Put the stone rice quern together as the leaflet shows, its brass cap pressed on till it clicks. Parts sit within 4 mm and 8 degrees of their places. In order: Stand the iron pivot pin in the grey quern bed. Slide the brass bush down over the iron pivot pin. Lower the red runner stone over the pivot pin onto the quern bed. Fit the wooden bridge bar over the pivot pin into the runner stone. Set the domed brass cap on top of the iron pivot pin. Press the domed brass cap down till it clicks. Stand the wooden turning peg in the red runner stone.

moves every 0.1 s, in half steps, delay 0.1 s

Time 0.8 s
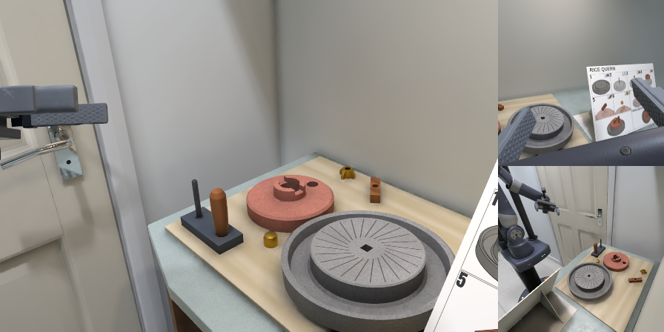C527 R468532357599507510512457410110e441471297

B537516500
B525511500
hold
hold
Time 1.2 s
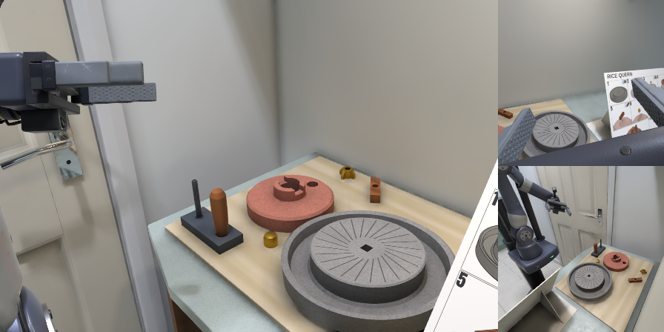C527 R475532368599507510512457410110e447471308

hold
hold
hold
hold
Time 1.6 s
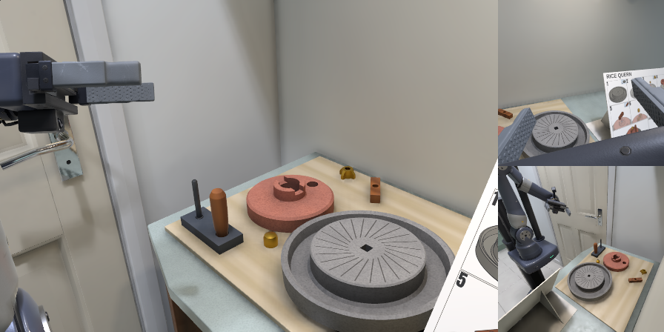C527 R474532367599507510512457410110e447471307

hold
R501508507500500503460
R501522521500498508460
R499540542500498517460
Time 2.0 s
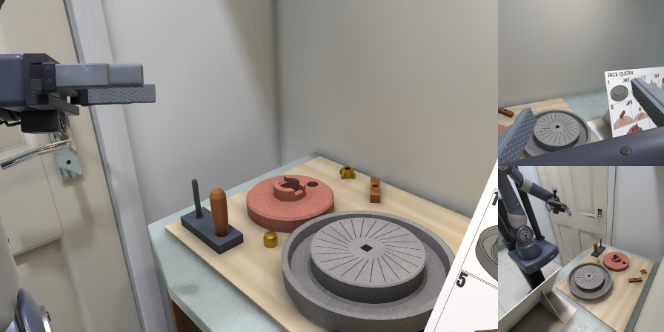C527 R474534370599510510514457411100e446471309

R498554559499496525460
R498560568501494533460
R497560569500494535460
R495558565500492535460
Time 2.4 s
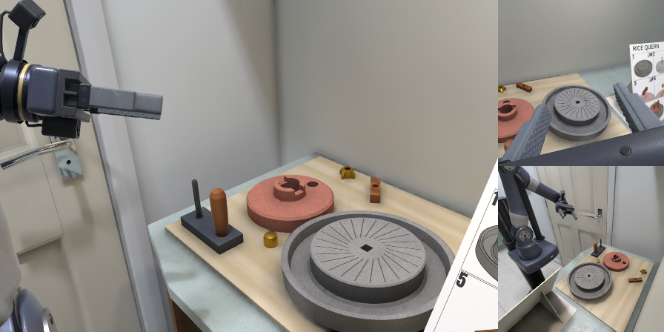C527 R474545382595528513524461411068e444472316

R495558562499492537468
R493554559500492538500
R493552559502492537500
R493552556502490534500
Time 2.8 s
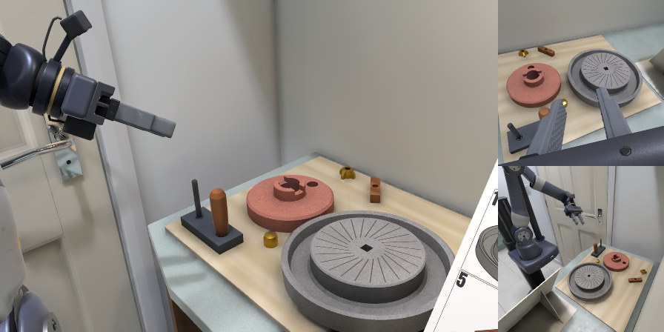C527 R472559398582555519540471413032e444473324

R493554556500490535500
R493556556502492537500
R494556558503492535500
R494560561503490535500
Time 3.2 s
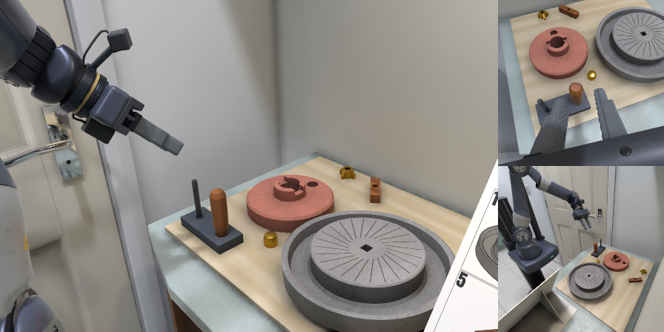C527 R471571411564573524551483416032e445476331

R495564562503490535500
R497568558503492533500
R499568551502494528500
R502554534502496517500
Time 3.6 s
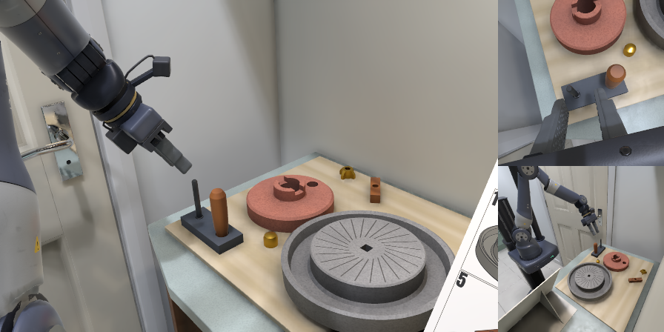C527 R470586424543586529558498419032e448481343

R502534514501498507500
R501514501
R501502499
hold
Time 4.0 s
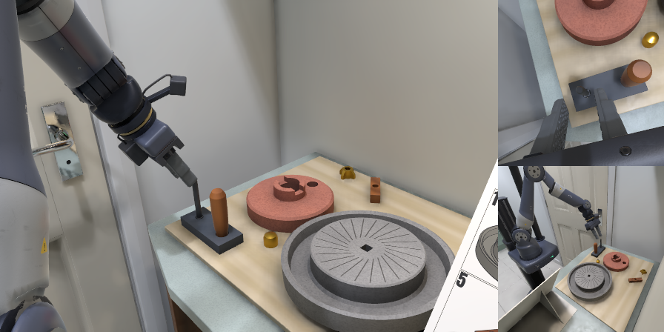C527 R471590426540587529559500419032e449482346

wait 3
R500498497
hold
R502498496
hold
hold
R506508503
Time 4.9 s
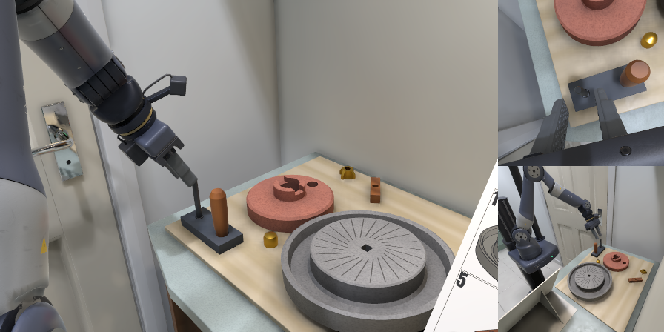C527 R471590426540587529559500419032e449482346

R513518507
R519530512
R522536515
R518534510501500499500
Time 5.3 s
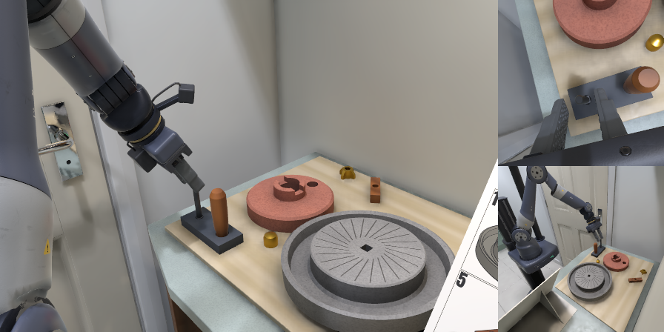C527 R474595428540587529559500419032e450484349

R511526506
hold
R501502499
hold
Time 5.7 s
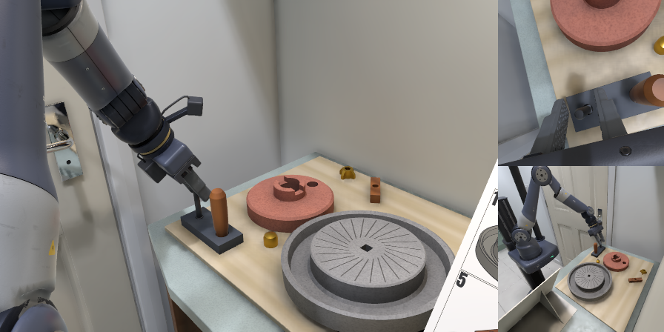C527 R476600430540586530559500419032e451488354

R500500497500500500468
hold
hold
hold
hold
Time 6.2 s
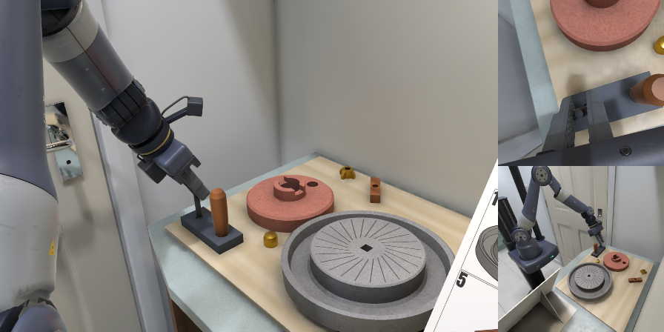C527 R476600430540587530559500419010e451488354

hold
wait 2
R501490499501502501500
R501480499
R501468499
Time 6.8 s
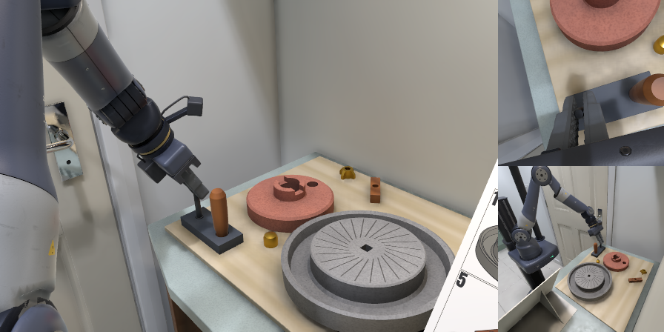C527 R476600430540587530559500419009e451487354

R499458499
R500444497
R506430495
R519418488
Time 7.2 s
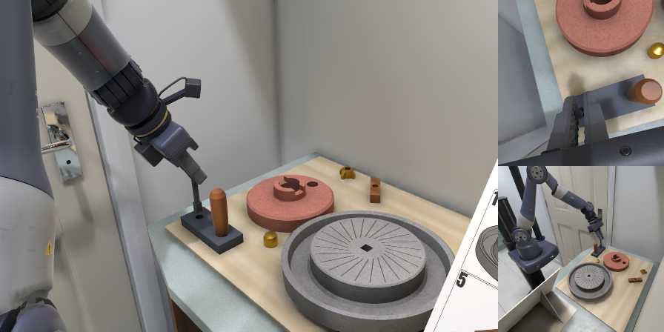C527 R476589429540587530558501419009e451482346

R530410480
R546416470
R562426461
R575448454
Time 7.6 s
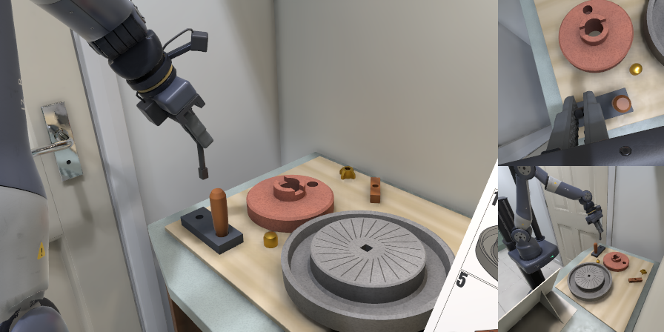C527 R484571424540587530558501419009e454476333

R582464447500500500500
R585482444
R589492443500500500500
R588506444
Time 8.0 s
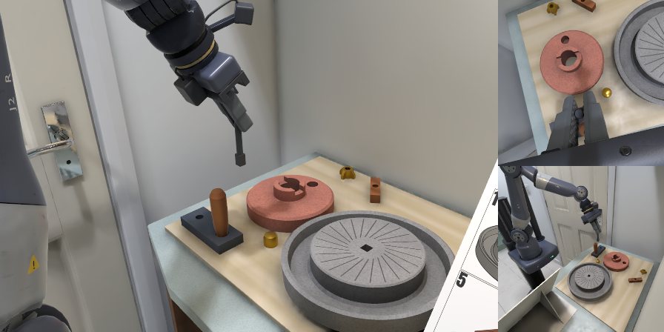C527 R502564413540587530559501419009e458473323

R585514444
R585522444
R585528444
R581536448500500500500
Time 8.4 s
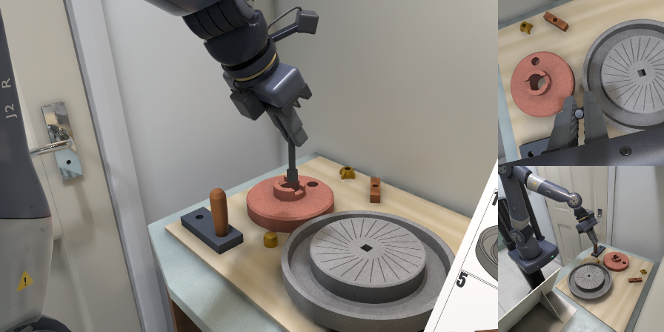C527 R521568401540587530559501419009e463473321

R576542450
R571550455
R558554462
R536544474
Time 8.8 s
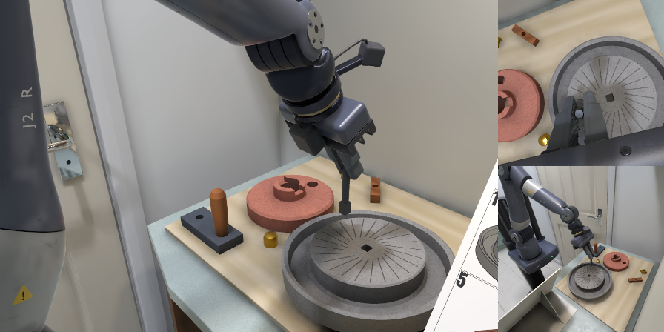C527 R537578391540587530559501419009e471476324

R516528488
R504514496
hold
hold
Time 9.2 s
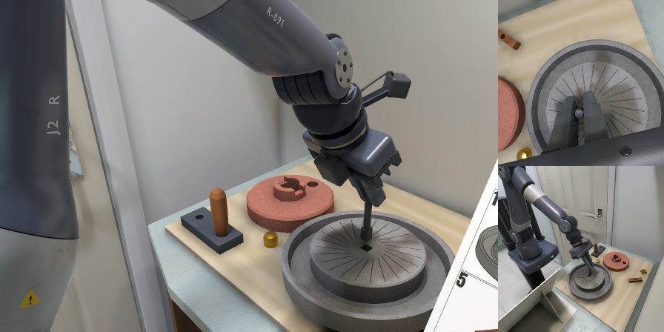C527 R541584388540587529559500419009e474477326

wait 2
R500498497
R499500493
R499504490
R499504487
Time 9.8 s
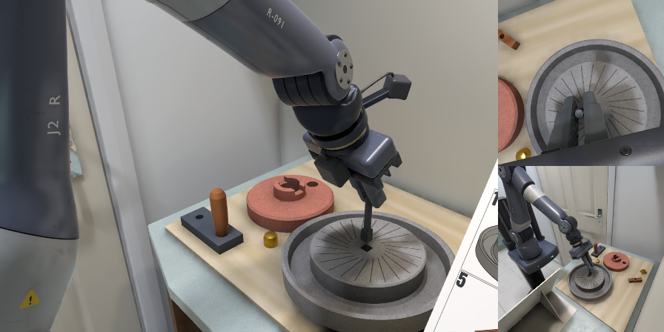C527 R541584388540587529559500419009e474477325

R499504490
R499506493499500499500
R500510497
R499510499
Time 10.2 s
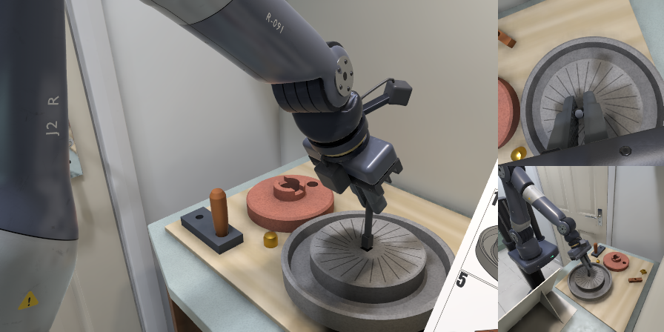C527 R540586386540587529559499419009e474477326

R499510499
R499510499
R500510497
R500510497
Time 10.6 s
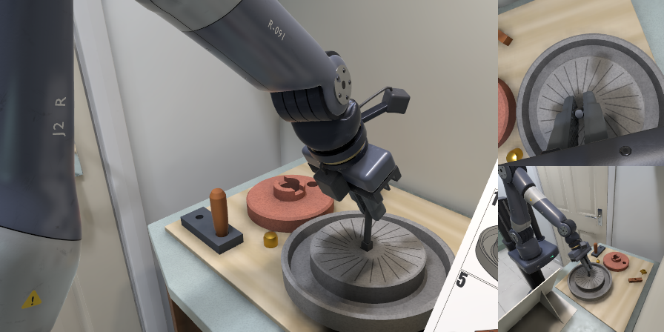C527 R540589386541587529559499419009e475478327

R500510497
R501510499
R500510497
hold
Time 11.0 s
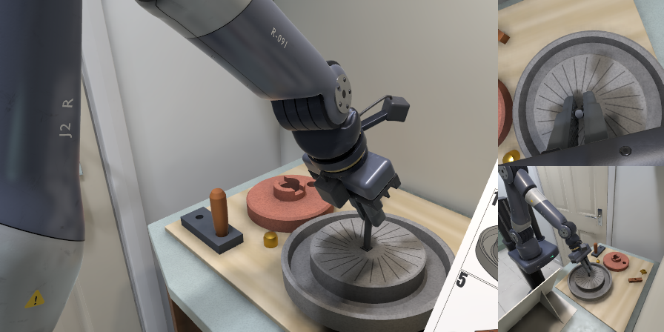C527 R540591386540587529559500419009e477478328

R500502497500500500512
hold
hold
hold
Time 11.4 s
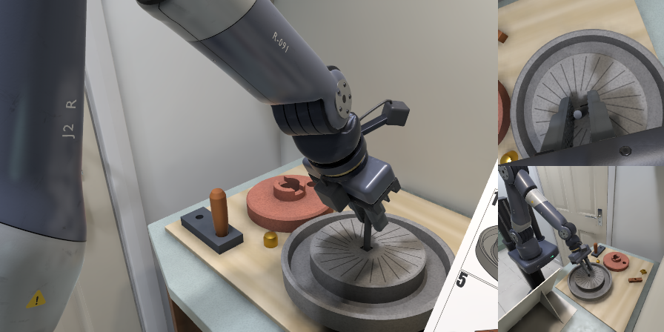C527 R541592386540587529559500419021e477478328

hold
hold
R499498499
hold
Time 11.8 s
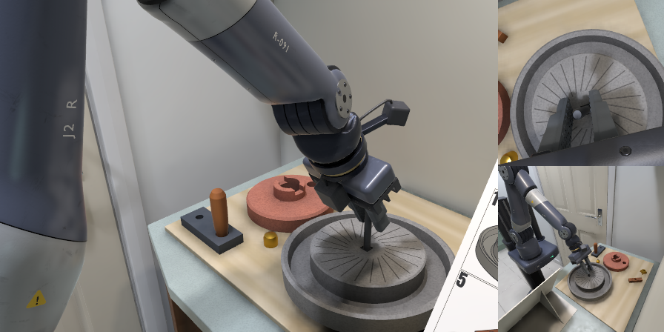C527 R541592386540587529559500419021e477478328

hold
R501486501500500500537
R501474510
R501464533
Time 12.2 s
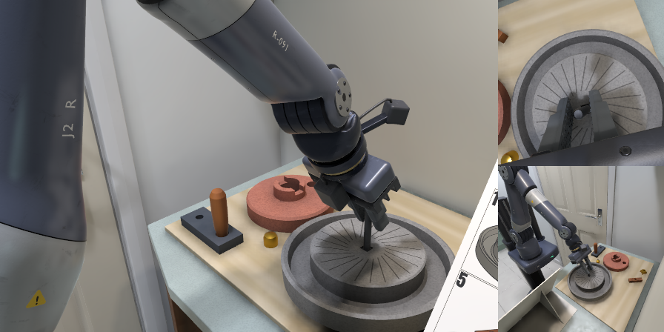C527 R541591387540587529559500419022e476478328

R500462558503498500500
R500472585503496500500
R500486599501496499500
R501500606501494499500
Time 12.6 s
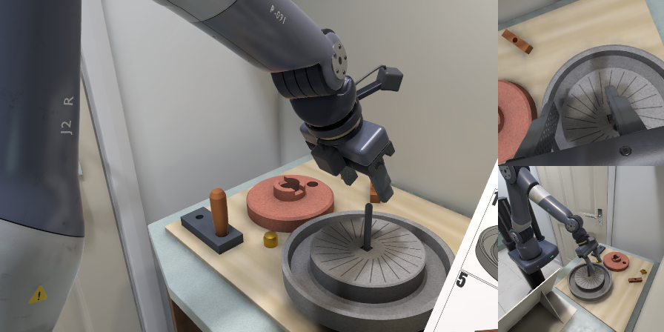C527 R541583401540586531560500420058e476480334

R501506606501492499500
R501512603503494497500
R500518602503494497500
R501524600503492497500
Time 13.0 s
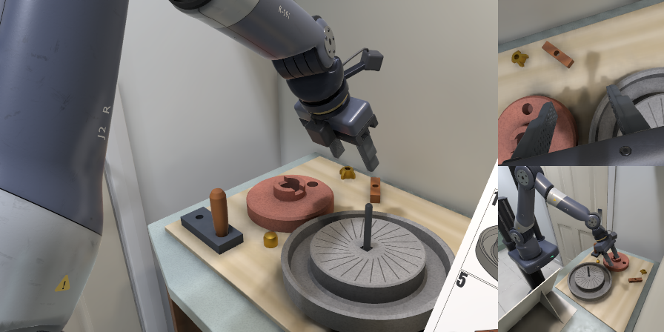C527 R541585425540586533564500423058e480489348

R503526602504492499500
R504532601504494499500
R504536598503494497500
R505544586
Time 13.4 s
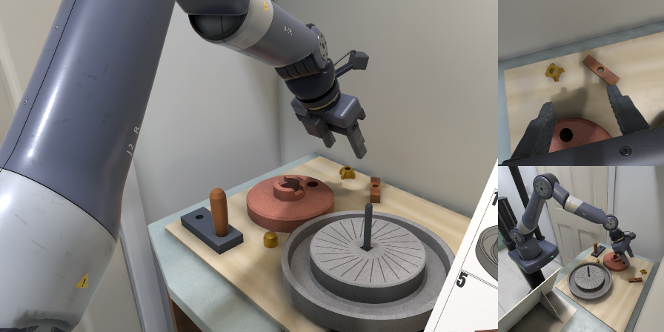C527 R542592448539585536568500426058e483504363

R506546574501496499500
R507538548
R506526521503498500500
R503512506
